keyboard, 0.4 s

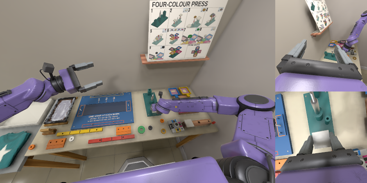R 138 625 373, -5 88 46, 99 0 12, 55. L -196 265 339, 82 7 56, 49 42 -76, 94. Base. Head -8 49. Camera 1540, 0 75 66, 100 0 0

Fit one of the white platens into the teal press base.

R> d1 r1 z11
